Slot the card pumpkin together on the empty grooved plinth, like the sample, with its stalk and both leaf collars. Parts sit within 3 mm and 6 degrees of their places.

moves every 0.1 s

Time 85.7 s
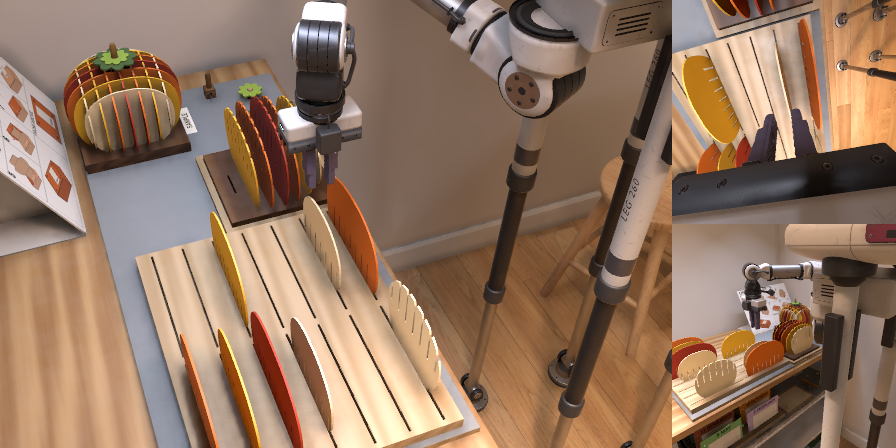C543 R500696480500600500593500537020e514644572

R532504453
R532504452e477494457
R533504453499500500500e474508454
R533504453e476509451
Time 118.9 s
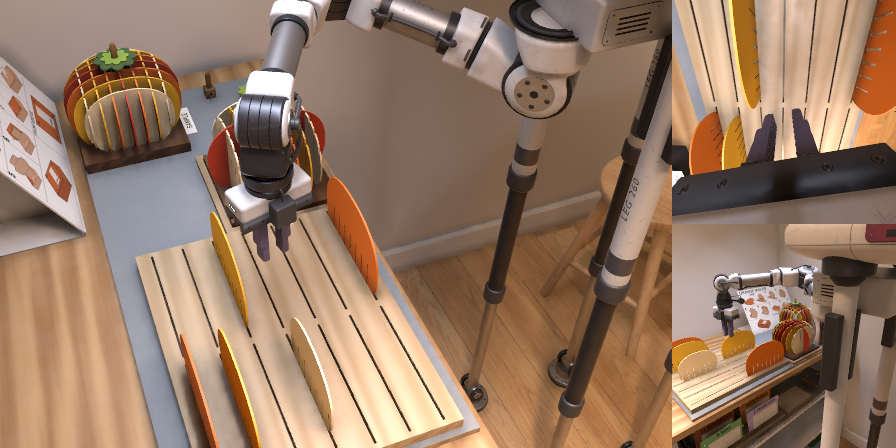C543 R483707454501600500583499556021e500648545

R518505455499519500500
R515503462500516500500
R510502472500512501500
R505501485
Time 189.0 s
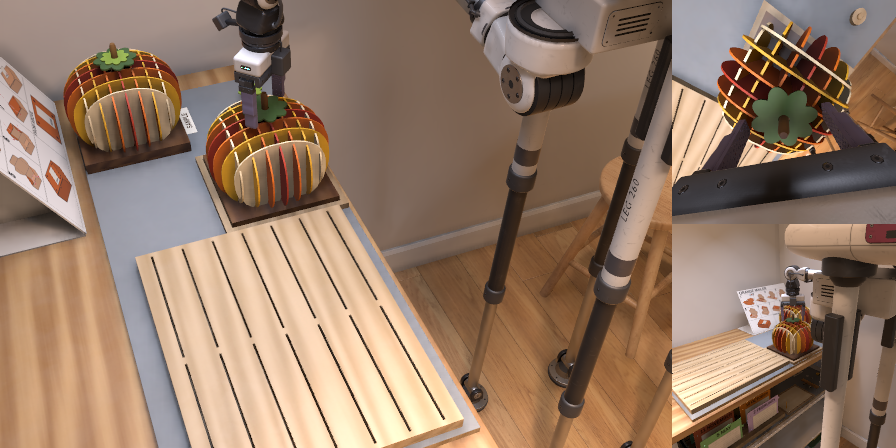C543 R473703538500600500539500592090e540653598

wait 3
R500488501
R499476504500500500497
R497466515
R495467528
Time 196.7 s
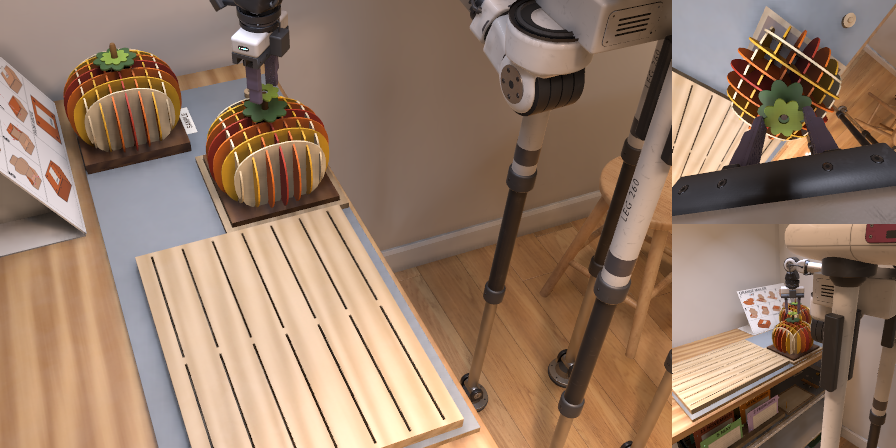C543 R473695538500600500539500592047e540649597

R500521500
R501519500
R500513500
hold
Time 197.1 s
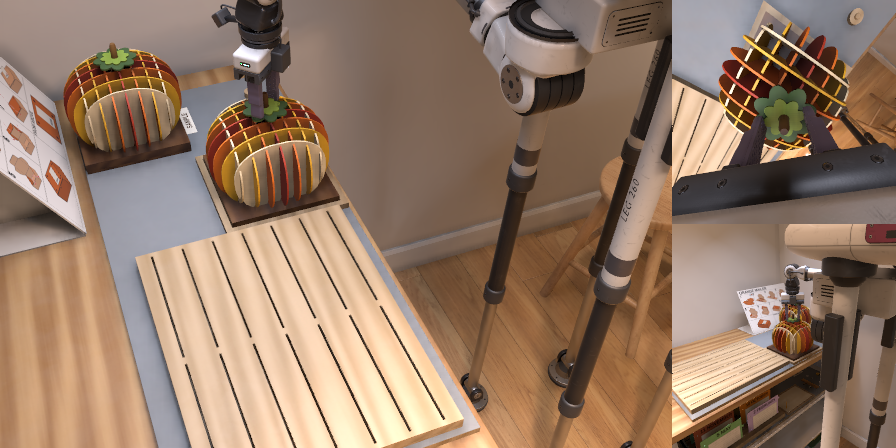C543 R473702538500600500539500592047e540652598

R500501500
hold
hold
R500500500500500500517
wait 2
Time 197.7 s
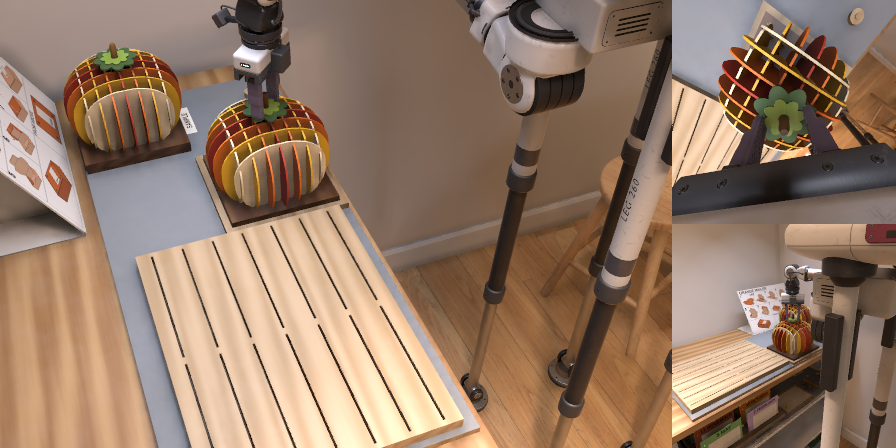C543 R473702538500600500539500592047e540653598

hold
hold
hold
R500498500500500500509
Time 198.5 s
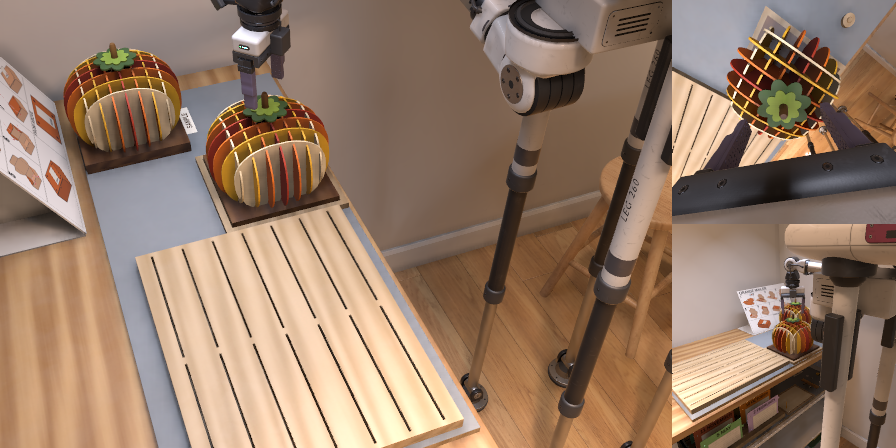C543 R473692538500600500539500592094e540649597

R517465507
R528473511500500500508
R537482515
R539487515500500500504
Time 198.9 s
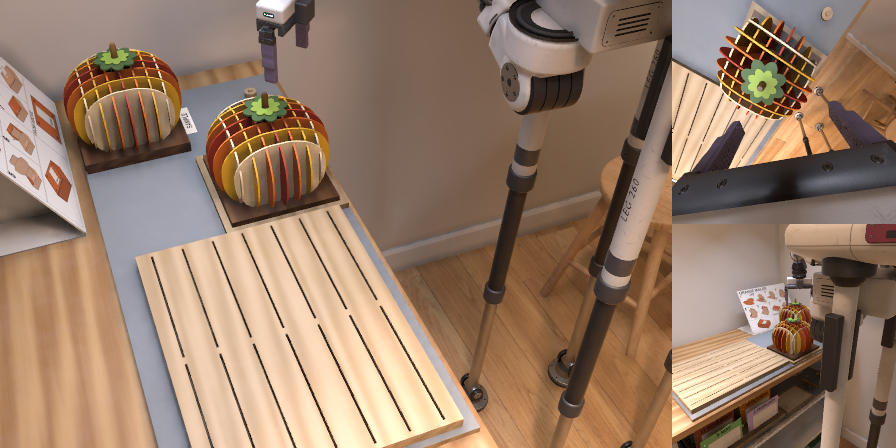C543 R485682543500600500539500592110e549644600

R534491513
R526494510
R515497506
hold
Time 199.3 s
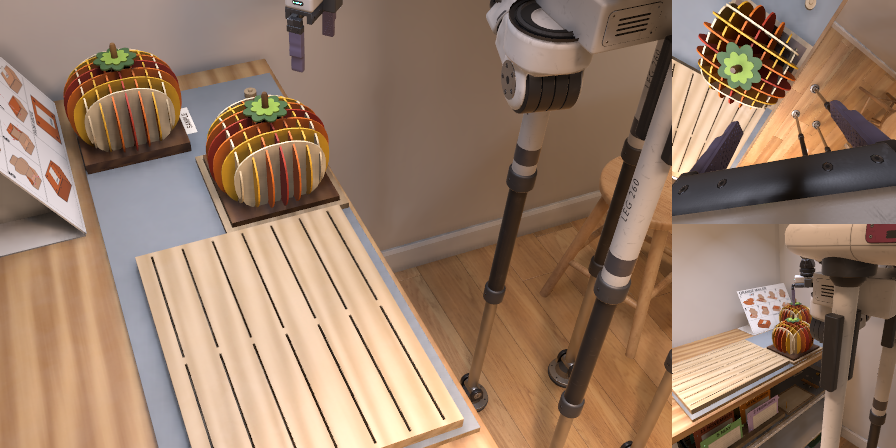C543 R494679546500600500539500592110e560645604

hold
hold
hold
hold
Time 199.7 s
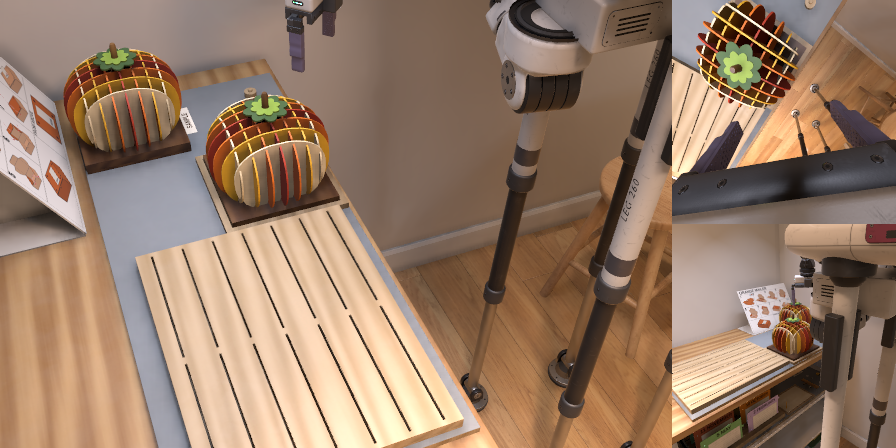C543 R494679546500600500539500592110e559645604

hold
hold
hold
hold
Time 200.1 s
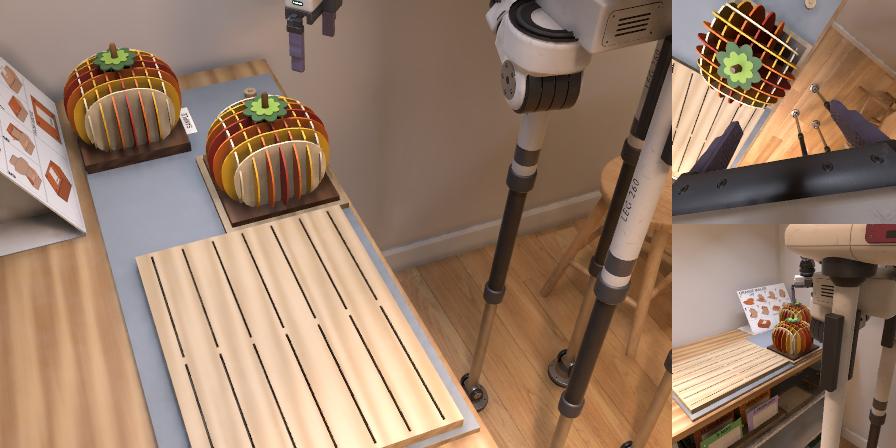C543 R494679546500600500539500592110e559645604

hold
hold
hold
hold
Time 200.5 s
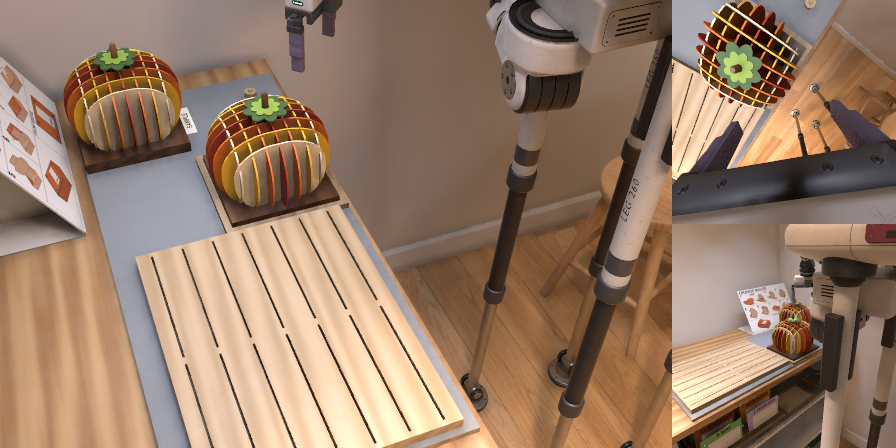C543 R494679546500600500539500592110e559645604

done
